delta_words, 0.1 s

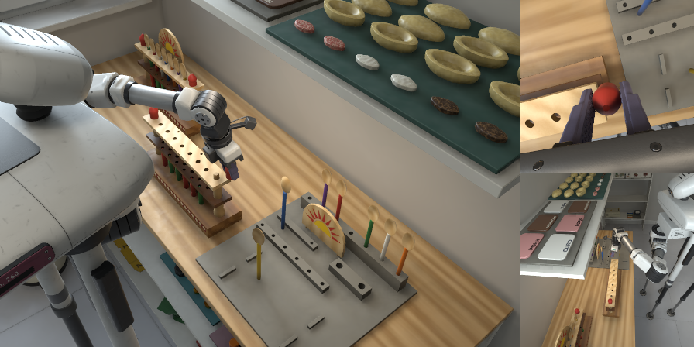R -73 871 925, 18 98 12, 58 0 -82, 28. Base. Camera 1101, 0 69 72, 100 0 0

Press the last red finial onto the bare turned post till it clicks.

R left 32 up 1 away 17 ccw 2 close 28 B500500500
